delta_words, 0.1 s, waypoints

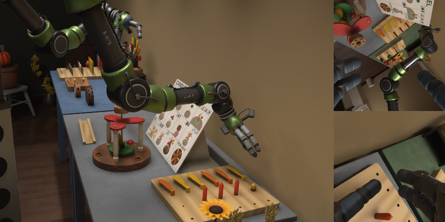R 308 523 1164, 51 57 -65, -19 -66 -73, 19, tips 0 -19 146, 12 18 146, -12 18 147. L -146 236 1618, 35 62 -71, 83 -55 -6, 70, tips 0 44 145, 12 -43 146, -12 -43 146. Base. Camera 685, 1 32 95, 100 -3 0

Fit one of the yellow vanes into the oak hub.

R right 1 near 1 tipaway 0 close 1t500500501i500500500m500499500 L right 1 near 1 tipaway 0 open 1t500501500i500500501m500500500 B500499500
